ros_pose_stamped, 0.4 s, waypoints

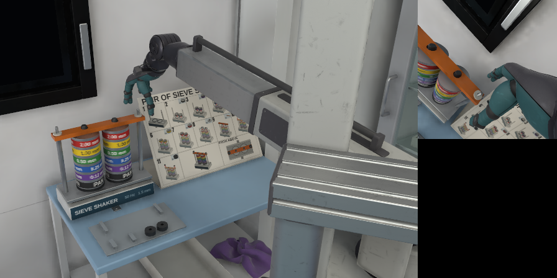R 484 723 282, 0 0 -100, 46 89 0, 93, tips 16 -10 122, 23 103 119, 6 104 123, -9 31 78, -18 32 70. Base. Camera -677 154 814, 86 26 -45, 30 -96 2
pose: {position: {x: 0.4841, y: 0.7229, z: 0.2815}, orientation: {x: 0.236, y: 0.972, z: 0.002, w: 0.001}}
gripper: {position: 0.0931}
thumb: {thumb_x: 0.0159, thumb_y: -0.0095, thumb_z: 0.1222}
index: {index_x: 0.0232, index_y: 0.1028, index_z: 0.1194}
middle: {middle_x: 0.0060, middle_y: 0.1038, middle_z: 0.1232}
ring: {ring_x: -0.0085, ring_y: 0.0312, ring_z: 0.0781}
little: {little_x: -0.0183, little_y: 0.0324, little_z: 0.0702}
base: {forward: 0.0000, left: 0.0000, turn_left: 0.000}

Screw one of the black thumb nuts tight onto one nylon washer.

pose: {position: {x: 0.4717, y: 0.7184, z: 0.2976}, orientation: {x: 0.236, y: 0.972, z: 0.002, w: 0.001}}
gripper: {position: 0.0790}
thumb: {thumb_x: 0.0152, thumb_y: 0.0009, thumb_z: 0.1223}
index: {index_x: 0.0236, index_y: 0.0929, index_z: 0.1228}
middle: {middle_x: 0.0061, middle_y: 0.0928, middle_z: 0.1232}
ring: {ring_x: -0.0086, ring_y: 0.0314, ring_z: 0.0772}
little: {little_x: -0.0177, little_y: 0.0328, little_z: 0.0707}
base: {forward: -0.0001, left: 0.0003, turn_left: -0.001}
